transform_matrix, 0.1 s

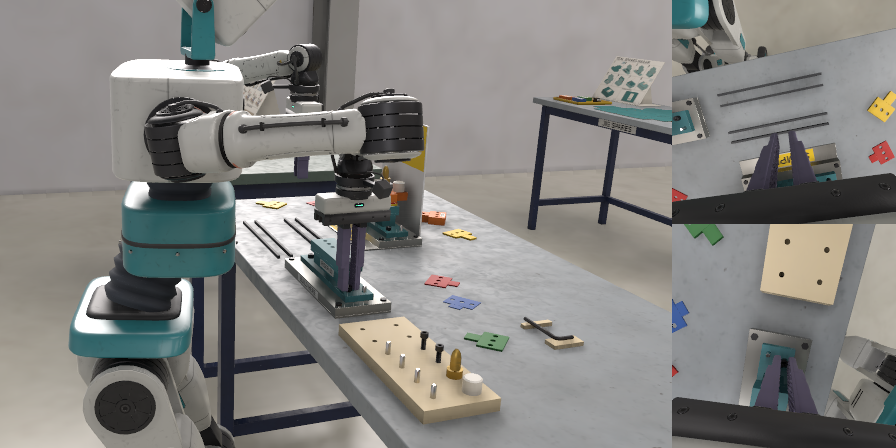R 341 -72 49, 0 0 -100, -96 -27 0, 12. L 301 380 152, 0 0 -100, -17 98 0, 17. Base. Camera 88 -1388 546, 16 95 -28, 99 -15 5
right matrix: 0.269 -0.963 0.002 0.341 -0.963 -0.269 -0.002 -0.072 0.003 -0.001 -1.000 0.049; gripper: 0.012
left matrix: -0.985 -0.174 0.001 0.301 -0.174 0.985 0.001 0.380 -0.001 0.001 -1.000 0.152; gripper: 0.017
base: 0.000 0.000 0.000

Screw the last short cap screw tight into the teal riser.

right matrix: 0.218 -0.976 0.002 0.341 -0.976 -0.218 -0.003 -0.072 0.003 -0.001 -1.000 0.049; gripper: 0.027
